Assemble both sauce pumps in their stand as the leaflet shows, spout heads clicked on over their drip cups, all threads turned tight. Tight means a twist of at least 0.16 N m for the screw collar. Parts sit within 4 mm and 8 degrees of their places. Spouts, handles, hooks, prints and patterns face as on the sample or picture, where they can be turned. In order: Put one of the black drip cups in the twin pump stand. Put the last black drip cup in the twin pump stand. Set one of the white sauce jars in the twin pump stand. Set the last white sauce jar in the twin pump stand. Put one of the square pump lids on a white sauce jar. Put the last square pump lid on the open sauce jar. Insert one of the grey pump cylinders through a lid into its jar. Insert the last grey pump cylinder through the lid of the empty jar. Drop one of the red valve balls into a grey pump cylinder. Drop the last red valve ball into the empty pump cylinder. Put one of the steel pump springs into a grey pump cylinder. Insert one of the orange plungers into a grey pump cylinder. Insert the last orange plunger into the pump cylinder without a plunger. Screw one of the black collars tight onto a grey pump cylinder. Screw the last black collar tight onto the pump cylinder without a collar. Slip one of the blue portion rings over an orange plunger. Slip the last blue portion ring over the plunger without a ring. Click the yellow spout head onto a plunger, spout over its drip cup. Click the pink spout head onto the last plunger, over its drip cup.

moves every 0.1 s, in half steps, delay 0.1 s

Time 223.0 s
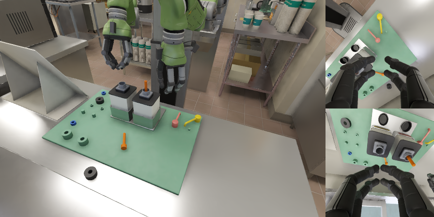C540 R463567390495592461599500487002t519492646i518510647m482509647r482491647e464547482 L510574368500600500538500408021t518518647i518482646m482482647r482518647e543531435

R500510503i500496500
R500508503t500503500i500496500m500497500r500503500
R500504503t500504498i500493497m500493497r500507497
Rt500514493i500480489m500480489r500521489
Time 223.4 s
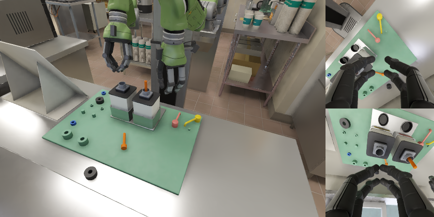C540 R463569390495592461599500487000t519493646i518507647m482507647r482493647e464547483 L510574368500600500538500408021t518518647i518482646m482482647r482518647e543531435

Rt500514493i500478488m500478488r500522488
Rt500506497i500489495m500489495r500511495
Rt500500499i500497499m500497499r500502499
Ri500498499
R501504496501498499500t500500499i500499499m500499499r500501499
R503514486506496500500t500494500i500506500m500505500r500495500
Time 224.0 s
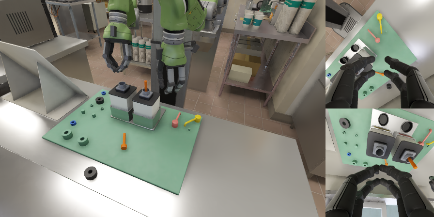C540 R463569390495592461599500487000t519493646i518506646m482506646r482493646e464548482 L510574368500600500538500408021t518518647i518482646m482482647r482518647e543531435

R505530469508492500500t500487501i500514501m500513500r500487500
R508548449514488500500t500486501i500516501m500516501r500484501
R507558435518486498500m500512501
R509564428521484498500i500506500r500494500
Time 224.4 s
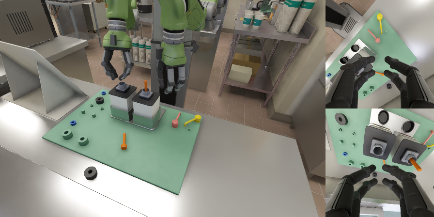C540 R464576383497594467600501493019t519482646i518516647m482516646r482484646e464547474 L510574368500600500538500408021t518518647i518482646m482482647r482518647e543532435

R509570428520484500500t500499500i500502500
R510572432518484501500
R510576438517484500500t500501500i500499500m500499500
R509580442516486501500r500501500
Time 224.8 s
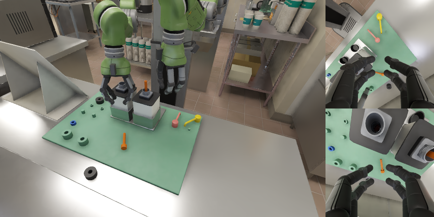C540 R466593366501599485600500506028t519478646i518522647m482522647r482478646e464543450 L510574368500600500538500408021t518518647i518482646m482482647r482518647e543532435

R508580449513488501500
R508576457510490501500
R505564469507492501500
R503546483504496501500
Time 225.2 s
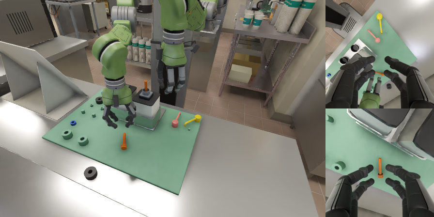C540 R468610356501600495599500514026t519479646i518521647m482521647r482479646e465537435 L510574368500600500538500408021t518518647i518482646m482482647r482518647e543532435

R501528493
hold
hold
hold
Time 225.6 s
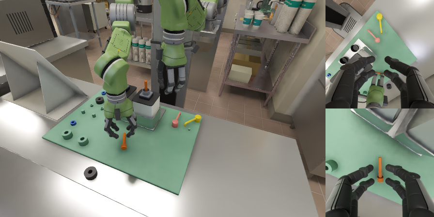C540 R468615354500600497599500515026t519479646i518521647m482521647r482479646e465536432 L510574368500600500538500408021t518518647i518482646m482482647r482518647e543532435

hold
R500516503i500498500m500498500r500501500
R502532507500502500500t500507498i500489497m500489497r500510497
R502536507t500502500i500498500m500498500r500502500
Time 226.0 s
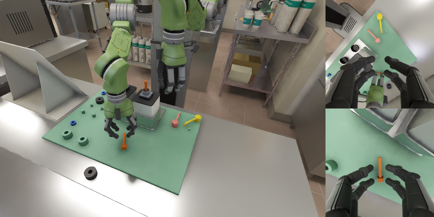C540 R468617354500600497599500515026t519479646i518521647m482521647r482479646e465536432 L510574368500600500538500408021t518518647i518482646m482482647r482518647e543532435

R501530504t500505498i500492497m500491497r500508497
R500522503499500499500t500499501i500503501m500503501r500497501
R499516504i500503501m500503501
R500510503r500496502
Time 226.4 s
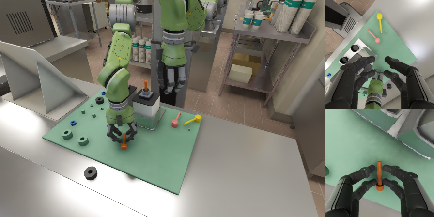C540 R468624355501600497599500515016t519483646i518515645m482515645r482484645e465536430 L510574368500600500538500408021t518518647i518482646m482482647r482518647e543532435

R500506503
R500502503
hold
hold
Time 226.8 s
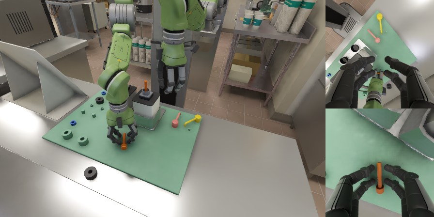C540 R468625355501600497599500515020t519482646i518518646m482518647r482481647e465536429 L510574368500600500538500408021t518518647i518482646m482482647r482518647e543532435

Rt500504500i500496500m500495500r500505500
hold
Rt500505500i500495500m500495500r500505500
Rt500505500i500495500m500495500r500505500
Rt500504500i500495500m500495500r500505500
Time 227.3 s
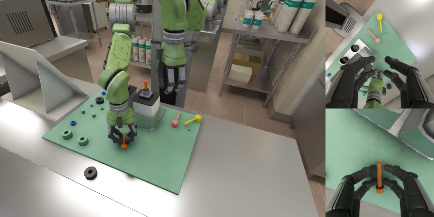C540 R469625355501600497599500515014t519486646i518516647m482513647r482486647e465536429 L510574368500600500538500408021t518518647i518482646m482482647r482518647e543532435

R497500503t500505500i500494500m500495500r500505500
Rt500505500i500494499m500499499r500500499
Rt500505500i500494499r500500499
Rt500502499i500495498m500494498r500505498
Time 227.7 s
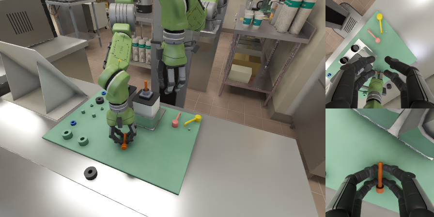C540 R469625355501600497599499515007t519491647i518514647m482512647r482488647e465536429 L510574368500600500538500408021t518518647i518482646m482482647r482518647e543532435

Rt500506496i500488495m500486495r500513495
Rt500510494i500481491m500480492r500519492
Rt500512494i500480491m500480491r500520491
hold
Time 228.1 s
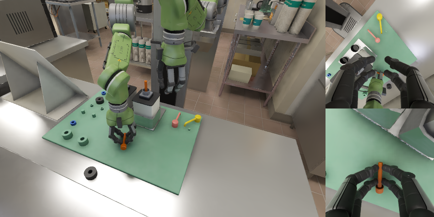C540 R468625355501600497599500514004t519492646i518512646m482510647r482489646e465536429 L510574368500600500538500408021t518518647i518482646m482482647r482518647e543532435

Ri500482492
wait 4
R499494504t499510495i500484493m500483492r500517493
R499486504t499509496i500486494m500485493r500515494
R500468503t500508497i500487495m500486494r500514495
R500450503500498500500t500507497i500488495r500513495
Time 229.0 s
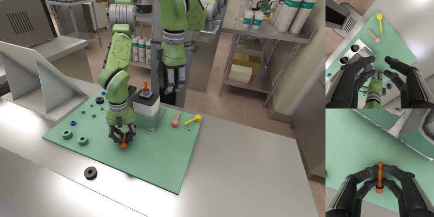C540 R468624355501600497599500515004t518492646i518512646m482510647r482489647e465537431 L510574368500600500538500408021t518518647i518482646m482482647r482518647e543531435

R501428504499484501500i500489496m500487495
R502414507499466501500m500488495r500513495
R500410511501452501500t500507497i500490496r500512495
R497414514500446503500
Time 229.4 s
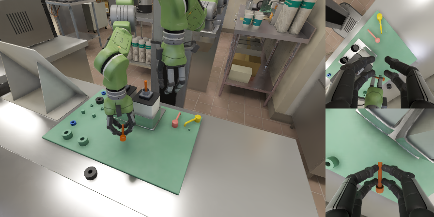C540 R468608355501600496595501530004t519491646i518512647m482510647r482489647e465537436 L510574368500600500538500408021t518518647i518482646m482482647r482518647e543531435

R499420518494442506500
R499426524487442510500
R501432528479442519500m500488495
R501438531472442523500
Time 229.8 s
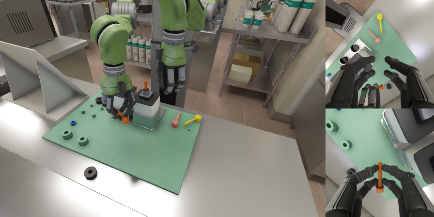C540 R468592359498599488575509566004t519491646i518512647m482510647r482489647e466538446 L510574368500600500538500408021t518518647i518482646m482482647r482518647e543531435

R499442535471442527500
R498448537469444532500e503516586 Le499502496
R498454537471446536500
R498460537474448539500
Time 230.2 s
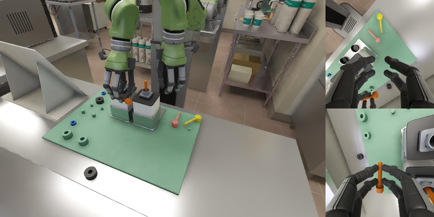C540 R467581365489594467543535583004t519491646i518512647m482510647r482489647e467542460 L510574368500600500538500408021t518518647i518482646m482482647r482518647e543532435

R498466537475450543500
R499470538475450546500
R499476541477454547500
R498480542478456551500
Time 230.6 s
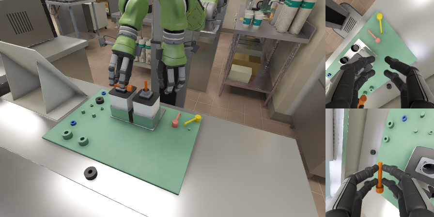C540 R467572373478578442491558581004t519491646i518512647m482510647r482489647e465547484 L510574368500600500538500408021t518518647i518482646m482482647r482518647e543532435

R497484541478460554500
R498490540480462556500
R499494538483466558500
R499500538483470561500
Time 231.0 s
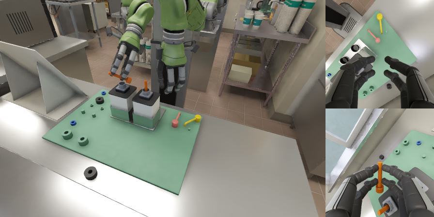C540 R466568380470558424447556563004t519491646i518512647m482510647r482489647e460549501 L510574368500600500538500408021t518518647i518482646m482482647r482518647e543532435

R499504538481472563500
R498508537483476564500
R499512535484480565500i500491496
R499514533483484567500
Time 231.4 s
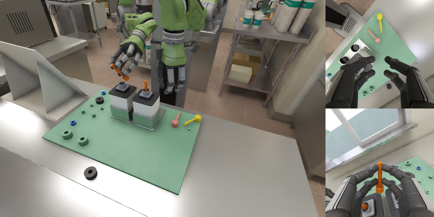C540 R465568388465533412416530545004t519491646i518512647m482510647r482489647e453549513 L510574368500600500538500408021t518518647i518482646m482482647r482518647e543532435

R499518530483490564500
R499520527481494557500
R499520524477498539500
R500518523475500520500
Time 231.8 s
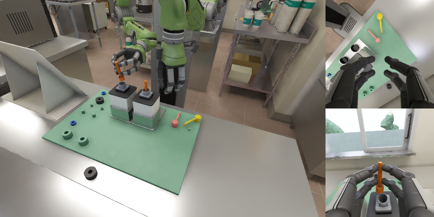C540 R464571393463505407407497537004t519491646i518512646m482510647r482489647e449552516 L510574368500600500538500408021t518518647i518482646m482482647r482518647e543532435

R503510514483500509500
hold
hold
R500500503
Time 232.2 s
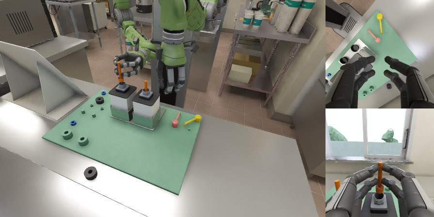C540 R465573396463494407408495538004t519491646i518512646m482510647r482489647e448553515 L510574368500600500538500408021t518518647i518482646m482482647r482518647e543532435

hold
R500504503
R501508504
R503508503
R503508503
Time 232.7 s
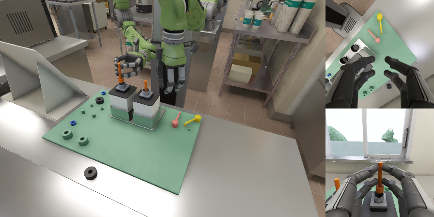C540 R464574396463494407408495538004t519491646i518512646m482510647r482489647e448554515 L510574368500600500538500408021t518518647i518482646m482482647r482518647e543532435

hold
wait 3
R501500501
hold
R501504501
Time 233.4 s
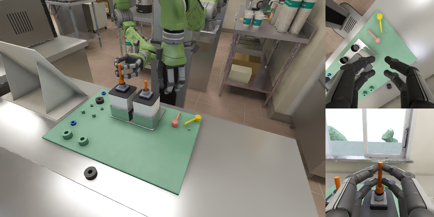C540 R465575396463494407408495538004t519491646i518512646m482510647r482489647e448554515 L510574368500600500538500408021t518518647i518482646m482482647r482518647e543532435

R501506501
R501508501
R501508501
R501506501
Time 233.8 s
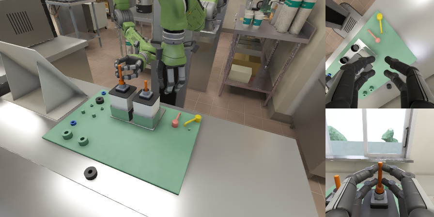C540 R465577396463494407408495538004t519491646i518512646m482510647r482489647e449554514 L510574368500600500538500408021t518518647i518482646m482482647r482518647e543532435

Ri500491497m500489495
hold
hold
R500504503
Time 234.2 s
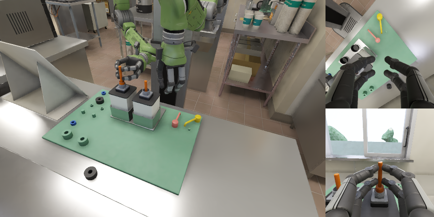C540 R465577396463494407408495538004t519491646i518512647m482511647r482489647e449554514 L510574368500600500538500408021t518518647i518482646m482482647r482518647e543532435

R500510503
R500514503
R500514503
R501510501
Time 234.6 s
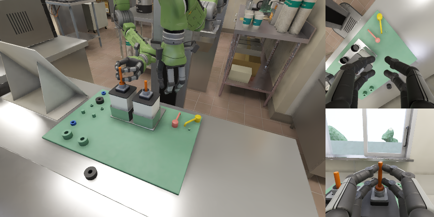C540 R465579396463494407408495538004t519491646i518512647m482511647r482489647e449555514 L510574368500600500538500408021t518518647i518482646m482482647r482518647e543532435

hold
R499502501
hold
hold
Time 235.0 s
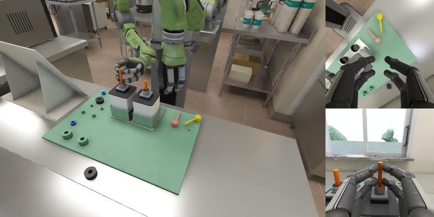C540 R465580396463494407408495538004t519492646i518512647m482511647r482489647e449555514 L510574368500600500538500408021t518518647i518482646m482482647r482518647e543532435

Rm500502500r500498500
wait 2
Rm500502500r500498500
hold
Rm500502500r500498500
Rm500502500r500498500
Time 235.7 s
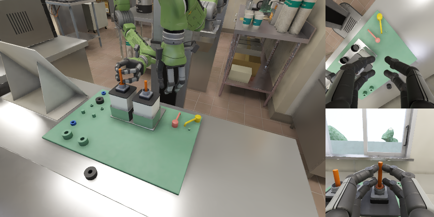C540 R465580396463494407408495538004t519492646i518512647m482515647r482485647e449555514 L510574368500600500538500408021t518518647i518482646m482482647r482518647e543532435

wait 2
Rm500502499r500498499
R500502503m500502499r500498499
Rm500503500r500497500
Rm500504500r500496500
Rm500504500r500496500
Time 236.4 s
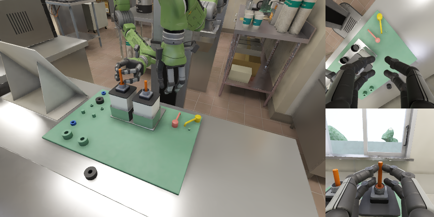C540 R465580396463494407408495538004t519492646i518512647m482518646r482482646e449555514 L510574368500600500538500408021t518518647i518482646m482482647r482518647e543532435

Rm500504500r500496500
Rm500504500r500496500
Rm500504500r500496500
Rm500504500r500496500
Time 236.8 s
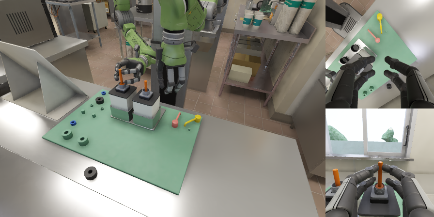C540 R465580396463494407408495538004t519492646i518512647m482523646r482477646e449555514 L510574368500600500538500408021t518518647i518482646m482482647r482518647e543532435

Rm500504500r500496500
Rm500504500r500495500
Rm500504500r500495500
Rm500505500r500495500
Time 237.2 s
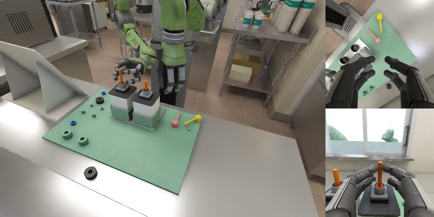C540 R465580396463494407408495538004t519492646i518512647m482527646r482472646e449555514 L510574368500600500538500408021t518518647i518482646m482482647r482518647e543532435

hold
hold
hold
R501506501
R501512501
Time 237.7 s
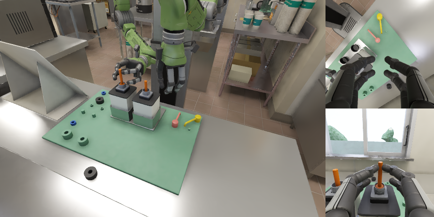C540 R465580396463494407408495538004t519492646i518512647m482531646r482469646e449555513 L510574368500600500538500408021t518518647i518482646m482482647r482518647e543532435

R500516503
R500518503
R500518503
R500516503
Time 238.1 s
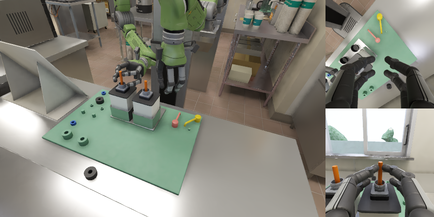C540 R465584396463494407408495538004t519492646i518512647m482531646r482469646e450556512 L510574368500600500538500408021t518518647i518482646m482482647r482518647e543532435

R500512503
hold
hold
R501500501
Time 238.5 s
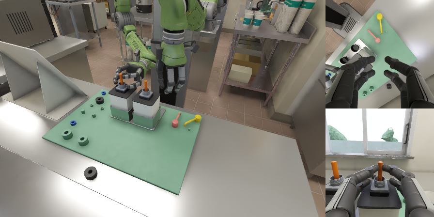C540 R465585396463494407408495538006t519491646i518513647m482531646r482469646e450556512 L510574368500600500538500408021t518518647i518482646m482482647r482518647e543532435

Rt500505498i500493497
Rt500502499i500498499
Rt500499500i500501500
Rt500498500i500501500m500502500r500498500
Rt500498500i500501500m500503500r500497500
Rt500497500i500502500m500504500r500496500
Rt500493500i500507500m500506500r500494500
Rt500483500i500514499m500509500r500491500
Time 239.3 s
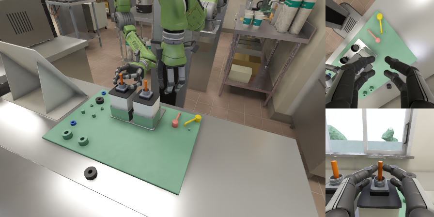C540 R465586396463494407408495538011t519488646i518515647m482534646r482466646e450556512 L510574368500600500538500408021t518518647i518482646m482482647r482518647e543532435

Rm500506500r500494500
Rm500502500r500498500
Rt499496500i500504500m500498500r500502500
Rm500496500r500503500
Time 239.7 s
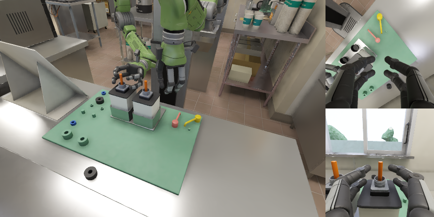C540 R465586396463494407408495538040t519472646i518528646m482540646r482460646e450556512 L510574368500600500538500408021t518518647i518482646m482482647r482518647e543532435

R501498501m500495500r500504500
Rm500495500r500505500
Rm500495500r500505500
R500498503m500495500r500505500
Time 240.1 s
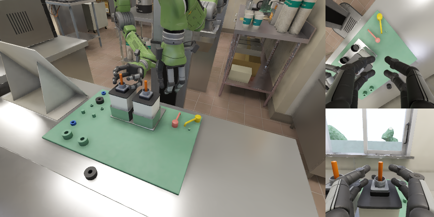C540 R465585396463494407408495538041t518472646i518528646m482534646r482465646e450556512 L510574368500600500538500408021t518518647i518482646m482482647r482518647e543532435

Rm500495500r500505500
Rm500496500r500505500
Rm500497500
hold
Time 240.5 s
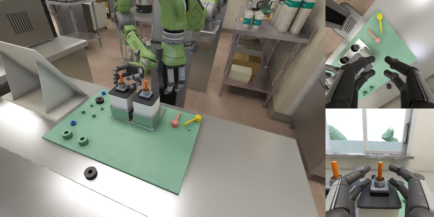C540 R465585396463494407408495538041t518472646i518528646m482529647r482470646e450556512 L510574368500600500538500408021t518518647i518482646m482482647r482518647e543532435

R503496506
R504492510
R507482515
R507472521
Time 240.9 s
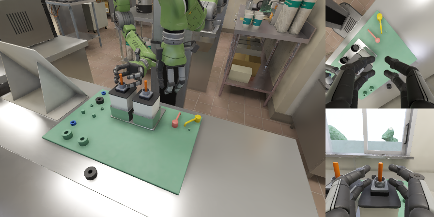C540 R465584397463494407408495538041t518472646i518528646m482529647r482471646e449556513 L510574368500600500538500408021t518518647i518482646m482482647r482518647e543532435

R506462523
R500456520504500499500
R492452517525500491500
R483452517549502481500e478464543
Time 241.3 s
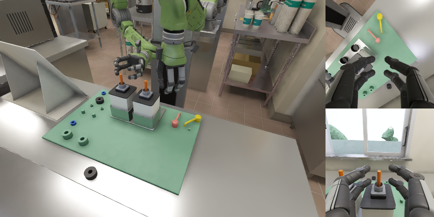C540 R466576401463498407407494538041t518472646i518528646m482529647r482471646e445553515 L510574368500600500538500408021t518518647i518482646m482482647r482518647e543532435

R473456516560502475500e499472547
R466464515562500473500e533484540
R456476511563500475500e567496523
R449488509563500475500e590510487
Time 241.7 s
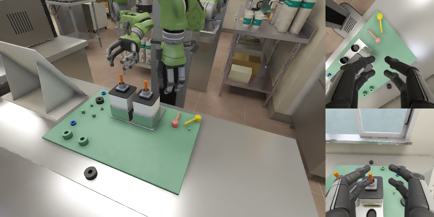C540 R457569404466549420407495536041t518471646i518528646m482529647r482471646e449547525 L510574368500600500538500408021t518518647i518482646m482482647r482518647e543532435

R444502507563498475500e594518443 Le500502500
R439516505565498473500
R434532503565498473500
R431546506565498473500
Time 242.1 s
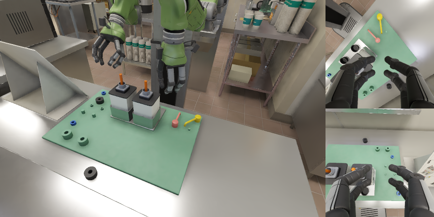C540 R445573406480585451406497534041t518471646i518528646m482529647r482471646e465549508 L510574368500600500538500408021t518518647i518482646m482482647r482518647e543532435

R434558508563498475500
R441568510562500476500
R451578514552500481500
R461588518538500487500
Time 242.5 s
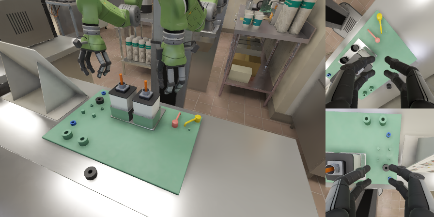C540 R432588408497600491405500532041t518471646i518528646m482529647r482471646e460544485 L510574368500600500538500408021t518518647i518482646m482482647r482518647e543532435

R474598522521500493500
R484600526
R495598526
R500588523
